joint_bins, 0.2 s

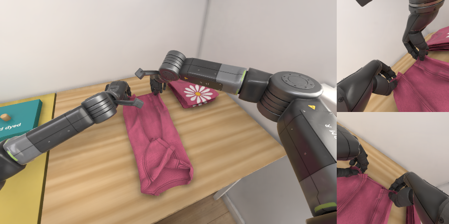R joints 99 24 -92 76 -118 56 -129, 676 -64 55, 3 7 -100, 98 19 5, 0, tips 17 45 122, 21 59 126, 3 57 125, -13 51 122, -28 53 110. L joints 74 30 -70 99 15 -62 66, 653 58 59, 44 -13 -89, -89 12 -45, 0, tips 17 -44 122, 22 -59 126, 4 -56 125, -13 -51 122, -27 -53 109. Torso joints 179. Base. Camera 164 -16 479, 67 -14 -73, -18 -98 3

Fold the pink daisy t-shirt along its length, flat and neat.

129 130 129 132 128 127 128 0 128 128 128 128 128 128 128 128 128 128 127 128 128 128 128 129 129 129 131 130 128 127 0 128 128 128 128 128 128 128 128 128 128 128 128 128 128 128 128 128 128 128
